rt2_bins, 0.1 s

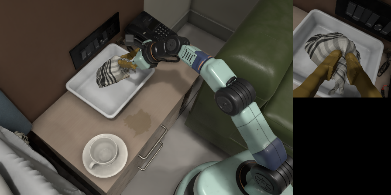R 555 219 171, 52 53 -67, 71 -71 0, 4. Camera 64 370 811, 45 -23 -86, -39 -92 4

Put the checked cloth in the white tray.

0 129 128 122 127 129 128 255
